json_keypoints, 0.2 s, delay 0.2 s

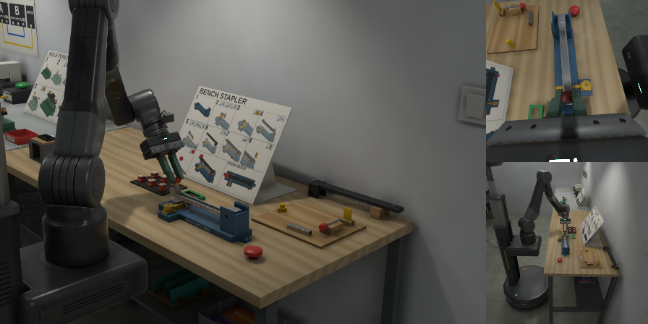R 414 84 98, 1 -59 -81, -100 -1 0, 19. Base. Camera -596 -1212 668, 67 68 -30, 72 -70 2
{"arm": {"points": [413.6, 155.0, 194.8, 433.8, 84.5, 97.8, 395.1, 84.2, 97.7]}, "base": [0.0, 0.0, 0.000]}

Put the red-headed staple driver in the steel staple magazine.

{"arm": {"points": [414.7, 154.9, 193.7, 429.9, 84.4, 96.7, 401.0, 84.1, 96.6]}}
